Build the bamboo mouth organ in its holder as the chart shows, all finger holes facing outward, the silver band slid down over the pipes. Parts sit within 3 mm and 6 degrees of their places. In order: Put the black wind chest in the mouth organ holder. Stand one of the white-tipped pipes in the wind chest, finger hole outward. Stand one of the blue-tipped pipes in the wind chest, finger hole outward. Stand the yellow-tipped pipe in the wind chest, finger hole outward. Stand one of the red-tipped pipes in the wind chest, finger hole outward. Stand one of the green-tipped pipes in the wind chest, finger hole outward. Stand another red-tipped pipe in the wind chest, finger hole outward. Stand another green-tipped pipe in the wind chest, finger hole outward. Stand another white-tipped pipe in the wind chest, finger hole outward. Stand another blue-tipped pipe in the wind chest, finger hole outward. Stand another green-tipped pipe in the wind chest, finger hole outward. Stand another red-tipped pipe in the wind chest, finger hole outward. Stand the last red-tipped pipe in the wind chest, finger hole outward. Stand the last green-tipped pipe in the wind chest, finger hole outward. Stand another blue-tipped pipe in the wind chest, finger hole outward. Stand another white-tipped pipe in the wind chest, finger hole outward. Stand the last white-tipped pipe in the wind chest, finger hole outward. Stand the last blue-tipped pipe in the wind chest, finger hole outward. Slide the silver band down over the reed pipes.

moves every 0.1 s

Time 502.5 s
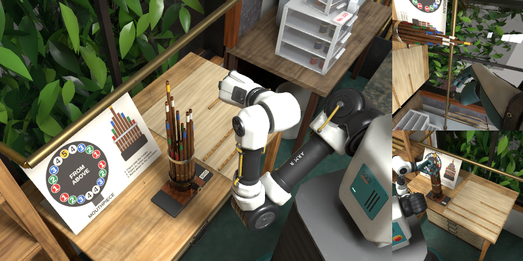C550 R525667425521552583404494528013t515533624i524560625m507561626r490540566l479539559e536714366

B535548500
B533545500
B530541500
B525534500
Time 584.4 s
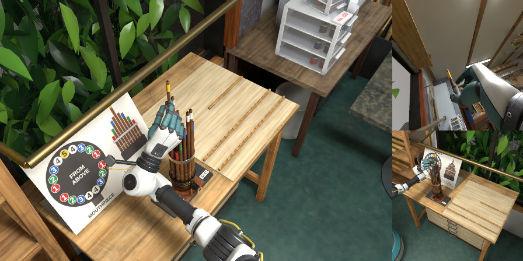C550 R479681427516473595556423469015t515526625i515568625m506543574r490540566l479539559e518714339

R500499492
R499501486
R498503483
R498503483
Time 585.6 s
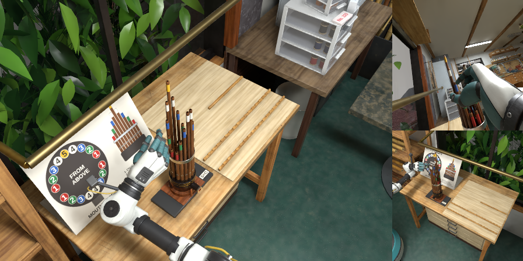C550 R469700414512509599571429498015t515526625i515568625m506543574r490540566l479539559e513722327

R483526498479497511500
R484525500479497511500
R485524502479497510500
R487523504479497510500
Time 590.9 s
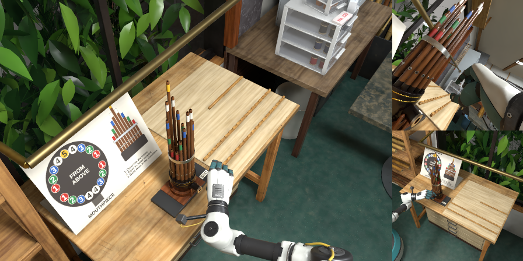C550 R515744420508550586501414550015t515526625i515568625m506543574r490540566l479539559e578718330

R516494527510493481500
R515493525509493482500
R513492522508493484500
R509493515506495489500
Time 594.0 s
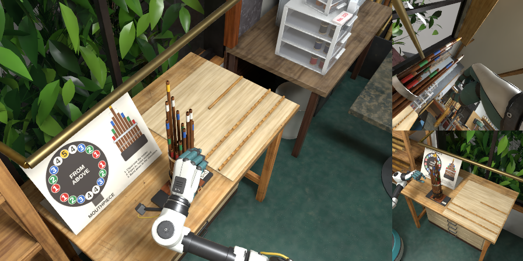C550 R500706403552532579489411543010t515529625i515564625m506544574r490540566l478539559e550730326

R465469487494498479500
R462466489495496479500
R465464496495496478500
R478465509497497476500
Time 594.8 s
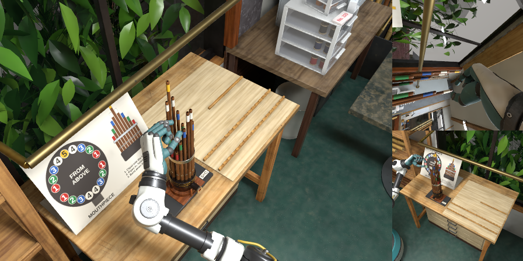C550 R485681408563503578439440552010t515529625i515564625m506544574r490540566l478539559e537725332

R511494512501501495500
R508497507
R504498503
R502499501
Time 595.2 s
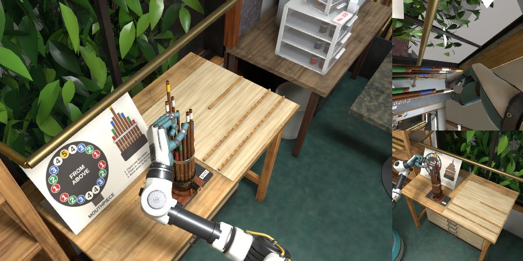C550 R489680413564500577437442552010t515529625i515564625m506544574r490540566l478539559e541722336

hold
hold
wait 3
R501497498
hold
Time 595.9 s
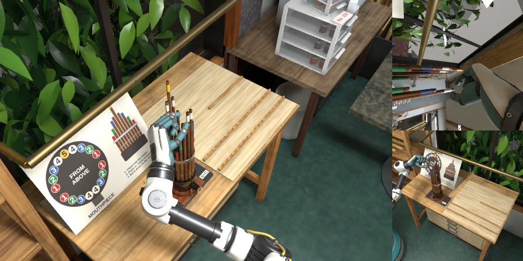C550 R489680413564500577437442552010t515529625i515564625m506544574r490540566l478539559e542722336

hold
hold
R502499502
R504500505
R505499506
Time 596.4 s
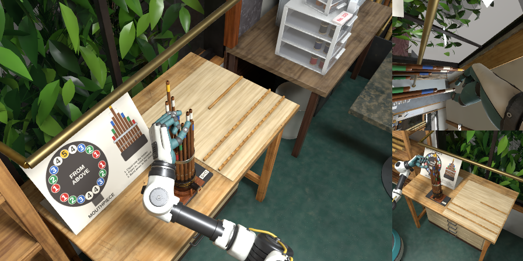C550 R490680415564500577437442552010t515529625i515564625m506544574r490540566l478539559e543721337

R505499506
R505499505
R504499504
R503498502
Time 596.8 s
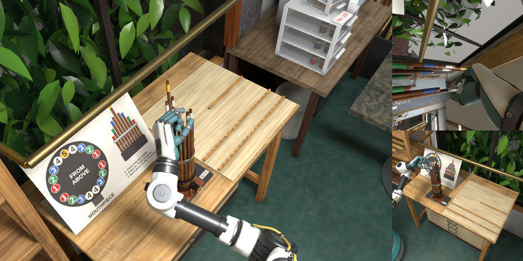C550 R492681417564500577437442552010t515529625i515564625m506544574r490540566l478539559e546719339

hold
R501498499
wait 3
Rt500506500i500496500
hold
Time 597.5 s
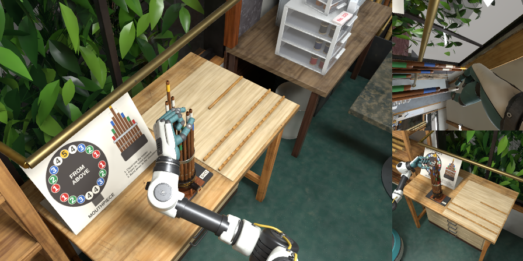C550 R492680417564500577437442552009t515530625i515564625m506544574r490540566l478539559e546719339

Rt500506500i500495500
Rt500506500i500495500
Rt500502499i500499499
Rt500503499i500498499m500500499r500500499l501500499
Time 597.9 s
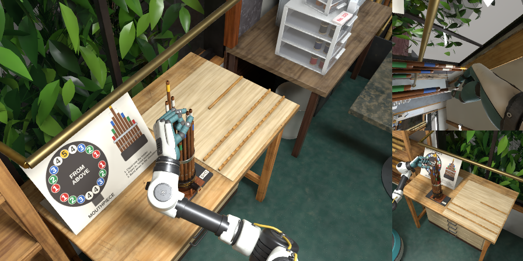C550 R492681417564500577437442552002t515535625i515560626m506544574r490540566l478539559e546719339

Rt501502499m500500498
Rm500500497r500501498
Rl500500499
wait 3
R500497499
hold
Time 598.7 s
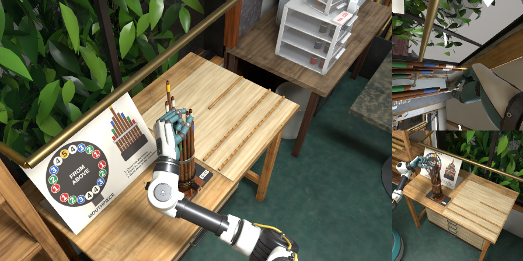C550 R492680417564500577437442552003t515535625i516560625m506544572r490541564l479539558e546719339

R500497498500498499500
R500497498500496499500
R501498498500496500500
R501498498500497501500
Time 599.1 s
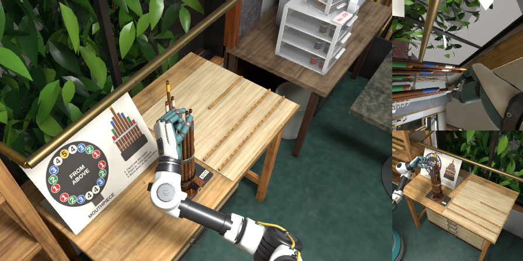C550 R492680417560500580434443549003t515535625i516560625m506544572r490541564l479539558e549718340

R501498498500498500500
hold
hold
hold
R500499499
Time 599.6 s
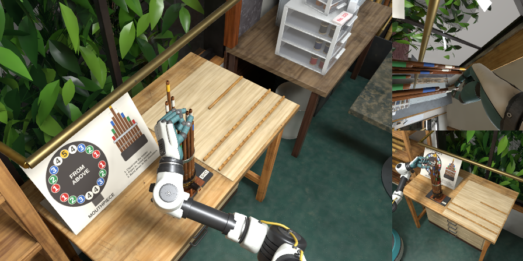C550 R492680417559500581433443548003t515535625i516560625m506544572r490541564l479539558e551717341

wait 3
Rt500501500i500499500
Rt500499500i500499500
Rt500498500i500502500
Rt500496500i499505500
Rt500496500
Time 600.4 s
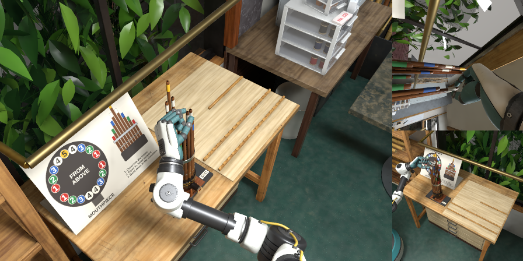C550 R492680417559500581433443548006t515532625i516561625m506544572r490541564l479539558e551717341

Rt500496500m500500501r500500501
Ri500501500m500500502l500500501
Rr500500502
Rl500500502
Rm500500501
hold
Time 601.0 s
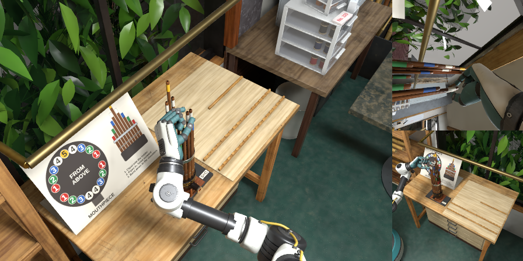C550 R492680417559500581433443548011t514529625i515565625m506544574r490540566l479539560e551717341

Rr500499500
Rl501500500
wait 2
R497498494t501491500i500510500
R493498488
R488498483
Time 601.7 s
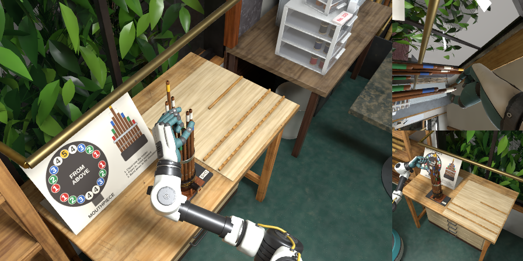C550 R490680415559500581434443548022t515521625i515573626m506544574r490540566l479539560e549719339

R485498478
R481499468
R478499459
R478498455
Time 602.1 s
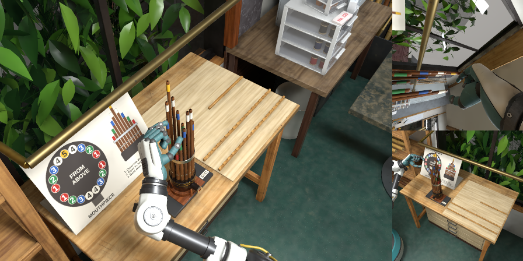C550 R482680401559500581434443548025t515520625i515575625m506544574r490540566l479539560e538727330

R480498457
R485498466
R491498477
R496498489
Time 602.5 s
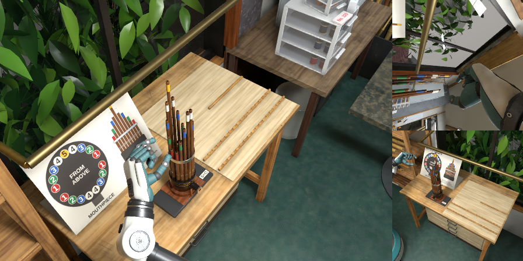C550 R476680388559500581434443548025t515520625i515575625m506544574r490540566l479539560e528734317

hold
hold
hold
R500499498
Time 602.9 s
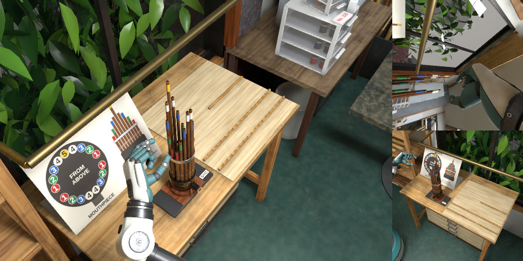C550 R476680388559500581434443548025t515520625i515575625m506544574r490540566l479539560e527734316

hold
hold
hold
hold
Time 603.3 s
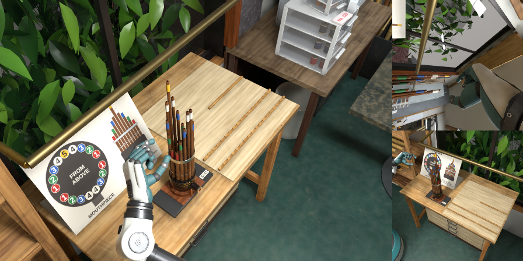C550 R476680388559500581433443548025t515520625i515575625m506544574r490540566l479539560e527734316

hold
hold
hold
hold
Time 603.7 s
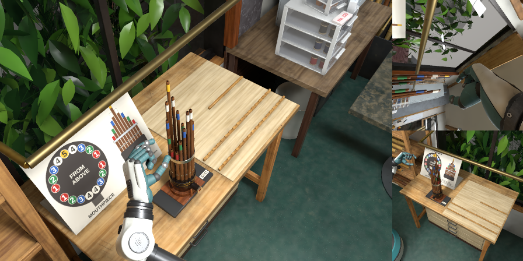C550 R476680388559500581433443548025t515520625i515575625m506544574r490540566l479539560e527734316

done
